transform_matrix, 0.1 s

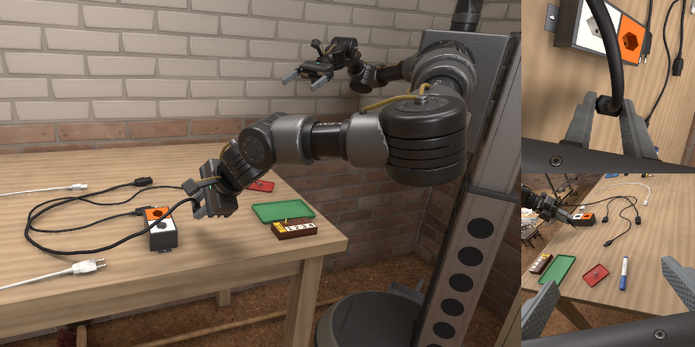R 487 -26 281, 28 87 -40, 95 -31 0, 110. L 481 549 76, 65 -20 -73, 57 -51 64, 26. Camera 65 1138 464, 39 -84 -38, -89 -45 8
right matrix: 0.124 0.951 0.282 0.487 0.384 -0.308 0.870 -0.026 0.915 0.001 -0.404 0.281; gripper: 0.110
left matrix: 0.501 0.569 0.652 0.481 0.837 -0.511 -0.197 0.549 0.221 0.644 -0.732 0.076; gripper: 0.026

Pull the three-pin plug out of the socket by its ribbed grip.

right matrix: 0.123 0.951 0.283 0.488 0.384 -0.308 0.870 -0.026 0.915 0.001 -0.403 0.281
left matrix: 0.503 0.513 0.696 0.479 0.848 -0.448 -0.282 0.545 0.166 0.732 -0.661 0.060; gripper: 0.000
